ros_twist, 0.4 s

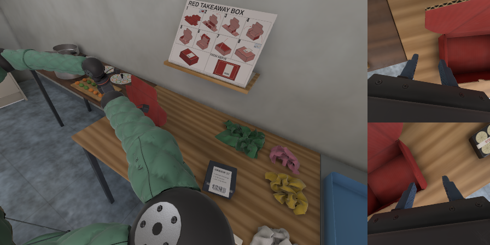R 686 -116 924, 34 -9 -94, -28 -96 -1, 60. L 767 187 924, 33 -10 -94, -33 -95 -2, 47. Base. Camera 394 -571 1475, 60 45 -66, 66 -75 8

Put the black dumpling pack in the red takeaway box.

right_twist: {linear: {x: -0.005, y: -0.217, z: -0.007}, angular: {x: 0.25, y: 0.26, z: -1.19}}
right_gripper: {position: 0.084}
left_twist: {linear: {x: 0.142, y: 0.166, z: -0.004}, angular: {x: 0.16, y: 0.24, z: -1.21}}
left_gripper: {position: 0.056}
cmd_vel: {linear: {x: 0.000, y: 0.000}, angular: {z: 0.000}}
